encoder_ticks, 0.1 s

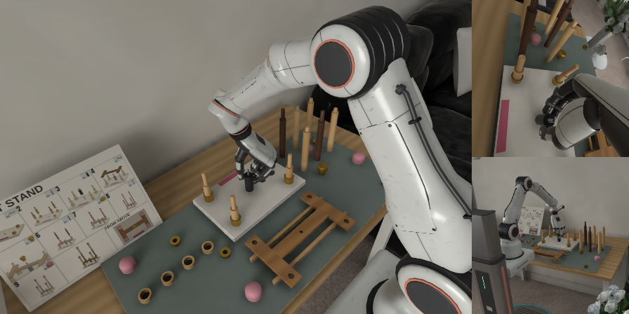R joints 4 32 97 -38 72 110, 622 -84 108, 18 27 -95, -51 -79 -32, 24, tips 21 43 177, 34 88 177, 8 88 178, -14 61 80, -31 59 72. Torso joints 496. Base. Camera 84 351 781, 62 -45 -65, -65 -76 -9
2089,2412,3149,1614,2867,3298,24,21,43,177,34,88,177,8,88,178,-14,61,80,-31,59,72,496,0,0,2048

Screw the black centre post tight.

2096,2450,3085,1663,2978,3502,9,22,57,173,33,82,176,8,78,174,-14,61,79,-31,59,72,496,0,0,2048
